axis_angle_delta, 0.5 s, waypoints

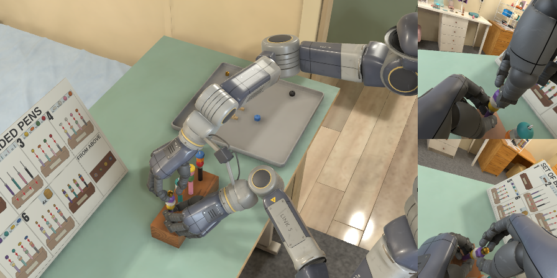R 573 12 155, 0 -1 -100, 87 49 -1, 16, tips 15 31 125, 24 62 125, 6 62 126, -10 40 66, -22 40 58. L 576 15 86, 73 -37 -57, -45 -89 0, 6, tips 15 -36 124, 21 -56 125, 4 -58 126, -12 -52 122, -27 -53 109. Base. Camera 393 808 1111, 9 -71 -70, -99 -12 0

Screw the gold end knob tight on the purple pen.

right position: 0.2 0.0 0.1; rotation: 0.01 0.01 1.00 52.1; gripper: 0.5; thumb: 0.0 0.7 -0.1; index: 0.0 -0.5 0.0; middle: 0.0 -0.6 -0.1; ring: 0.0 0.0 0.1; little: 0.0 -0.1 0.1
left position: 0.0 0.0 0.0; gripper: 0.0; thumb: 0.1 -1.2 -0.4; index: -0.1 0.6 -0.2; middle: 0.0 0.7 -0.3; ring: 0.0 -0.1 0.0; little: 0.0 0.0 0.0
base: 0.0 0.0 0.0
